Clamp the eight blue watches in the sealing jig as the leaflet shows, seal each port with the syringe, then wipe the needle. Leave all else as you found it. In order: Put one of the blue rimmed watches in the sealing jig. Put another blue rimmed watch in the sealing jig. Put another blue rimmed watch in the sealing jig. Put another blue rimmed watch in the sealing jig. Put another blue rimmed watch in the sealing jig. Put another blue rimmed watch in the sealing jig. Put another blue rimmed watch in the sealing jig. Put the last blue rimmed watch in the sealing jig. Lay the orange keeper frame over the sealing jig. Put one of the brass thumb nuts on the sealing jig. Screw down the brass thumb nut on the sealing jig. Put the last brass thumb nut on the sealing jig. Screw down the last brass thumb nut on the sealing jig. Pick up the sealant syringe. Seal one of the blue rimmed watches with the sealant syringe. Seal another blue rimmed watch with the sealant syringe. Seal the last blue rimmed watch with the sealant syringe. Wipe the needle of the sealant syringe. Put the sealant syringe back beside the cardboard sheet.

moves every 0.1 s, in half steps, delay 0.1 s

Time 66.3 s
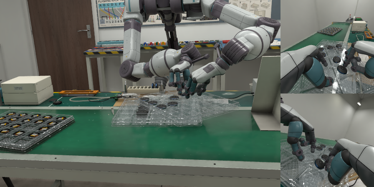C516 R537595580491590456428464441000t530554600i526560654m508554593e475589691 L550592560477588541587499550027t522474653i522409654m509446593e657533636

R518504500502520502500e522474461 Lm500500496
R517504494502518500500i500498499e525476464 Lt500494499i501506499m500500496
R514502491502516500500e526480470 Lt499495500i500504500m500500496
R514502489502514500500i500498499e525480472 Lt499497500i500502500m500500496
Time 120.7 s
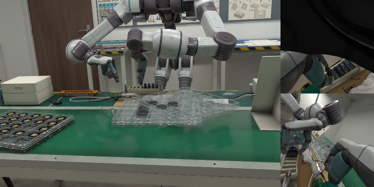C516 R458584612542589486563459434000t530554600i526559653m508554593e387555742 L491590637489599502483501401022t522472653i523414655m509444579e596548618

R502500500 L500528500
L500520500
L500512500
hold
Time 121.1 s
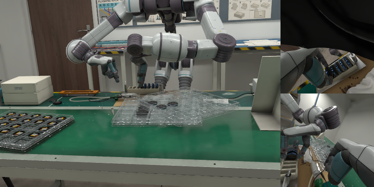C516 R459584612542589486563459434000t530554600i526559653m508554593e387555742 L491595637490599502483500401022t522472653i523414655m509444579e596551619

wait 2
L500502500
L500504500
L500506500
L500508500
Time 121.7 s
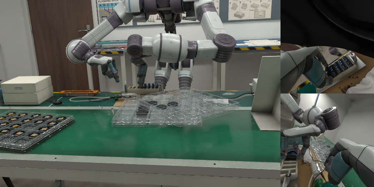C516 R459584612543589486563459434000t530554600i526559653m508554593e387555742 L491596637490599502483500401022t522472653i523414655m509444579e596551619

L500508500
L500508500
L500506500
L500500500
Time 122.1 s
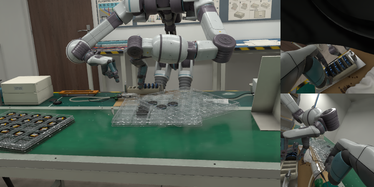C516 R459584612542589486563459434000t530554600i526559653m508554593e387555742 L491597637490599502483501401022t522472653i523414655m509444579e596552619

hold
hold
hold
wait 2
Lt501490499i501510498
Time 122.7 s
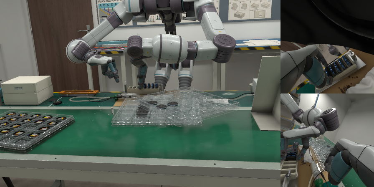C516 R459584612543589486563459434000t530554600i526559653m508554593e387555742 L491597637490599502483501401022t522472653i523414655m509444579e596552619

Lt500496499i500505499
Lt500500499i500499500
Lt500501500
Li500499500
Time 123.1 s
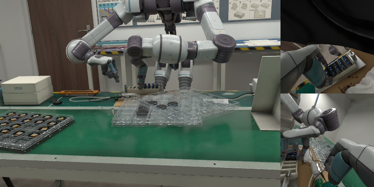C516 R459584612542589486563459434000t530554600i526559653m508554593e387555742 L491597637490599502483500401024t522473653i523413655m509444579e596552619

Lt500501500i500499500
Lt500502500i500498500
Lt501504500i500495500
hold
